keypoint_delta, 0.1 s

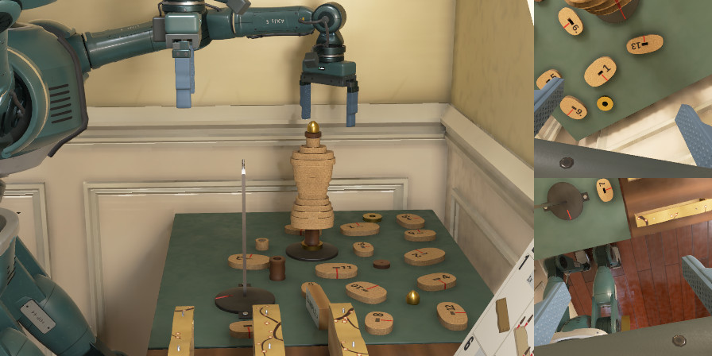R -123 231 1292, 0 100 0, 4 0 -100, 110. L 128 378 1816, 0 100 0, -74 0 67, 110. Base. Camera 644, 0 27 96, 100 0 0

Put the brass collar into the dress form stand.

R498499499500501501500501501 L498498499501501501501500501 B507501498
